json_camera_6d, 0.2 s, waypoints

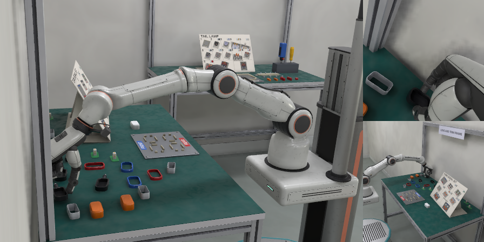R -369 209 1332, -4 95 32, -89 11 -44, 18, tips 21 39 176, 22 95 178, 9 62 95, -14 58 85, -30 58 76. Base. Camera 1459, 4 -95 -31
{"arm": {"position": [-0.369, 0.209, 1.332], "rotation": [0.449, 0.306, -0.840, -0.893, 0.111, -0.437], "gripper": 0.018, "thumb": [0.021, 0.039, 0.176], "index": [0.022, 0.095, 0.178], "middle": [0.009, 0.062, 0.095], "ring": [-0.014, 0.058, 0.085], "little": [-0.030, 0.058, 0.076]}, "base": [0.000, 0.000, 0.000]}

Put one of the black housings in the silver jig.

{"arm": {"position": [-0.351, 0.189, 1.350], "rotation": [0.445, 0.307, -0.841, -0.895, 0.109, -0.433], "gripper": 0.003, "thumb": [0.022, 0.053, 0.173], "index": [0.023, 0.082, 0.175], "middle": [0.009, 0.062, 0.091], "ring": [-0.015, 0.059, 0.081], "little": [-0.030, 0.059, 0.073]}, "base": [0.000, 0.000, 0.000]}
